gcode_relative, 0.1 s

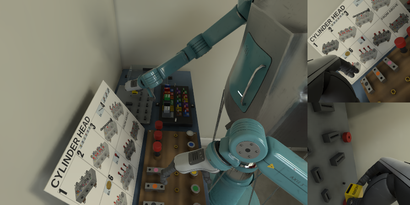R 540 -257 49, 1 -67 -74, 100 2 0, 11, tips 15 29 124, 15 66 125, 7 45 63. L 306 274 147, -3 0 -100, -100 0 3, 96, tips 15 12 123, 21 -106 124, 4 -106 125. Base. Camera 374 547 647, 6 -76 -64, -100 -8 0

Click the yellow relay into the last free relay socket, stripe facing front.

T1 G91 G1 X0.0 Y-0.4 Z0.8 A3.6 B0.0 C0.0 S0.0
